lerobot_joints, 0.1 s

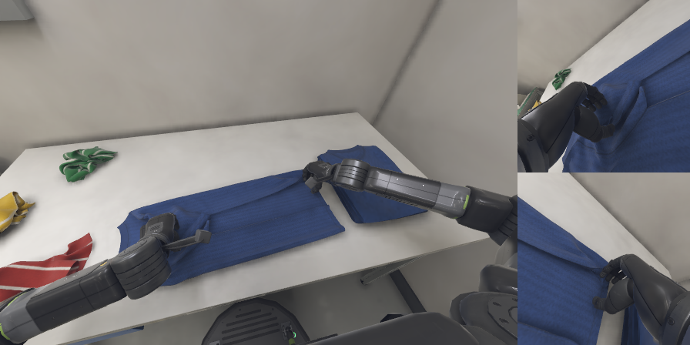R joints 52 68 -70 116 33 -51 58, 475 -297 826, 10 1 -99, 99 7 10, 42, tips 15 18 124, 22 75 126, 4 75 125, -13 76 122, -28 78 109. L joints 40 45 -68 141 6 -105 83, 356 160 849, 14 3 -99, -97 -20 -14, 42, tips 15 -18 124, 21 -75 125, 4 -76 125, -12 -75 121, -27 -78 109. Torso joints 275. Base. Head -12 45. Camera 97 -18 1364, 65 -15 -74, -21 -98 1
{"right_j1.pos": 52.2, "right_j2.pos": 68.5, "right_j3.pos": -69.7, "right_j4.pos": 115.6, "right_j5.pos": 33.1, "right_j6.pos": -51.5, "right_j7.pos": 58.1, "right_grip.pos": 44, "right_thumb_x.pos": 14.8, "right_thumb_y.pos": 18.4, "right_thumb_z.pos": 124.5, "right_index_x.pos": 21.6, "right_index_y.pos": 75.1, "right_index_z.pos": 125.9, "right_middle_x.pos": 4.0, "right_middle_y.pos": 75.3, "right_middle_z.pos": 124.9, "right_ring_x.pos": -12.8, "right_ring_y.pos": 75.9, "right_ring_z.pos": 121.7, "right_little_x.pos": -27.8, "right_little_y.pos": 77.6, "right_little_z.pos": 108.9, "left_j1.pos": 39.9, "left_j2.pos": 44.9, "left_j3.pos": -67.9, "left_j4.pos": 141.4, "left_j5.pos": 5.9, "left_j6.pos": -104.6, "left_j7.pos": 83.5, "left_grip.pos": 44, "left_thumb_x.pos": 14.8, "left_thumb_y.pos": -18.2, "left_thumb_z.pos": 124.1, "left_index_x.pos": 20.8, "left_index_y.pos": -75.5, "left_index_z.pos": 124.7, "left_middle_x.pos": 4.2, "left_middle_y.pos": -75.6, "left_middle_z.pos": 124.8, "left_ring_x.pos": -12.2, "left_ring_y.pos": -75.5, "left_ring_z.pos": 121.3, "left_little_x.pos": -27.3, "left_little_y.pos": -77.6, "left_little_z.pos": 109.3, "t1.pos": 275.4, "forward.pos": 0.0, "left.pos": 0.0, "turn_left.pos": 0.0, "pan.pos": -11.9, "tilt.pos": 45.0}

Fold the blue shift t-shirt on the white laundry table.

{"right_j1.pos": 54.5, "right_j2.pos": 67.7, "right_j3.pos": -70.2, "right_j4.pos": 114.9, "right_j5.pos": 40.2, "right_j6.pos": -55.4, "right_j7.pos": 53.9, "right_grip.pos": 43, "right_thumb_x.pos": 15.1, "right_thumb_y.pos": 17.8, "right_thumb_z.pos": 124.2, "right_index_x.pos": 21.6, "right_index_y.pos": 74.9, "right_index_z.pos": 125.9, "right_middle_x.pos": 4.0, "right_middle_y.pos": 75.3, "right_middle_z.pos": 125.1, "right_ring_x.pos": -12.8, "right_ring_y.pos": 75.9, "right_ring_z.pos": 121.6, "right_little_x.pos": -27.7, "right_little_y.pos": 77.7, "right_little_z.pos": 108.9, "left_j1.pos": 42.0, "left_j2.pos": 45.1, "left_j3.pos": -64.5, "left_j4.pos": 141.2, "left_j5.pos": 13.0, "left_j6.pos": -104.5, "left_j7.pos": 81.1, "left_grip.pos": 44, "left_thumb_x.pos": 14.9, "left_thumb_y.pos": -18.3, "left_thumb_z.pos": 124.1, "left_index_x.pos": 21.0, "left_index_y.pos": -76.1, "left_index_z.pos": 125.5, "left_middle_x.pos": 4.1, "left_middle_y.pos": -75.9, "left_middle_z.pos": 125.2, "left_ring_x.pos": -12.0, "left_ring_y.pos": -75.4, "left_ring_z.pos": 121.1, "left_little_x.pos": -27.0, "left_little_y.pos": -77.7, "left_little_z.pos": 108.9, "t1.pos": 275.4, "forward.pos": 0.2, "left.pos": 0.1, "turn_left.pos": 0.0, "pan.pos": -11.9, "tilt.pos": 45.0}
